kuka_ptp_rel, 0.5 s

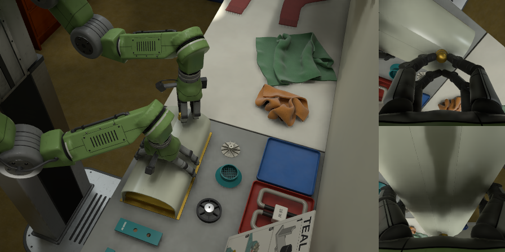R joints -31 -20 37 89 53 -121 -106, 364 31 825, 0 24 -97, -100 -1 0, 126, tips 19 -85 139, 18 84 139, -18 82 141, -18 -83 140. L joints -5 -39 65 84 123 144 67, 377 170 888, -1 0 -100, -48 88 0, 16, tips 18 15 146, 18 -17 146, -18 -6 143, -18 6 143. Torso joints 747. Base. Camera 612 -515 1704, -20 60 -77, 94 34 2

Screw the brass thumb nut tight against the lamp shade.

R: PTP_REL {A1 -0.02, A2 1.69, A3 -3.35, A4 1.98, A5 0.28, A6 -0.49, A7 0.36}
L: PTP_REL {A1 -3.77, A2 -6.05, A3 9.56, A4 -7.67, A5 5.75, A6 -8.30, A7 -50.96}
L: GRIP(1.3)
L: SET_thumb({thumb_x -0.1, thumb_y 2.4, thumb_z 1.2})
L: SET_index({index_x 0.0, index_y -3.0, index_z 1.3})
L: SET_middle({middle_x 0.0, middle_y -3.7, middle_z 2.4})
L: SET_ring({ring_x 0.0, ring_y 3.6, ring_z 1.6})
SET_torso({t1 2.2})
